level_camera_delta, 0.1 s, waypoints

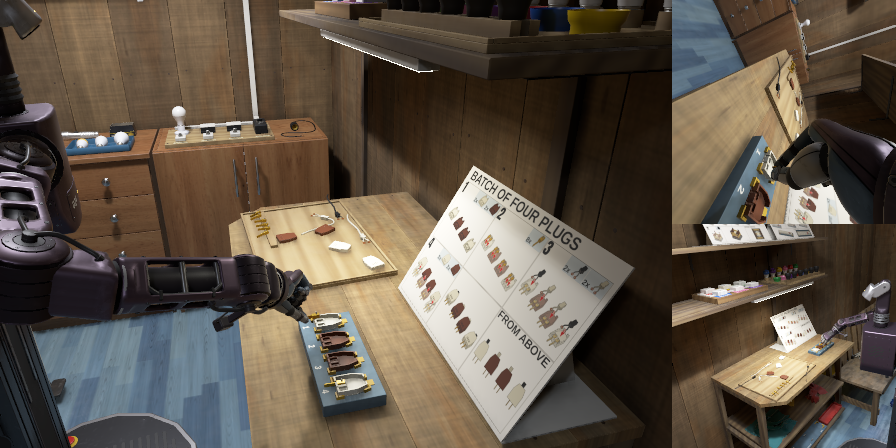R -69 512 723, 51 84 16, -14 -10 99, 0, tips 12 33 105, 14 43 105, 6 36 59, -8 34 53, -18 33 47. Base. Camera 587, -1 42 91, 100 2 0

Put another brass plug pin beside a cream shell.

R536501395500501504500t501504499i500499499m500500500r500500501l500500500 B499499500
